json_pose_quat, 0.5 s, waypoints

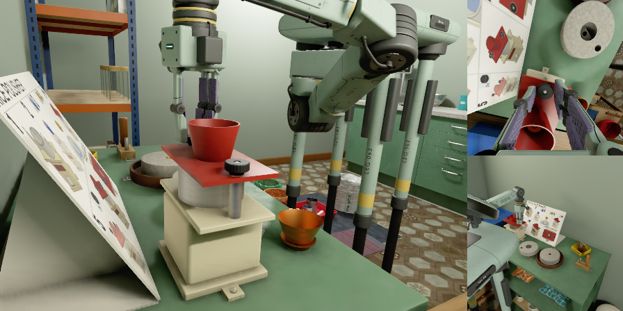R 712 161 1043, 0 0 -100, -100 -9 0, 34. Base. Camera 965 590 1135, -60 -76 -26, -79 61 5
{"arm": {"position": [0.712, 0.161, 1.043], "rotation": [0.000, -0.737, 0.676, 0.002], "gripper": 0.034}, "base": [0.000, 0.000, 0.000]}

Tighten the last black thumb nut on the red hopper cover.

{"arm": {"rotation": [0.002, -0.981, 0.195, 0.000]}}
